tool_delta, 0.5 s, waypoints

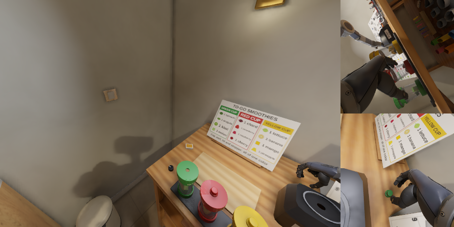R 647 545 309, 0 100 0, -7 0 100, 33, tips 15 23 124, 23 71 126, 6 71 125, -10 40 66, -21 39 60. L 80 548 117, 8 18 98, -100 0 8, 90, tips 15 6 124, 21 -100 126, 4 -100 125, -12 -100 122, -28 -99 105. Base. Camera 615, 0 50 87, 100 0 0

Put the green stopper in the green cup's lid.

R498499546500499500501t500500501i500500500m500500500r500499500l500500500 L500500500500500500501t500500500i500500500m500500500r500500500l500499500 B500500500
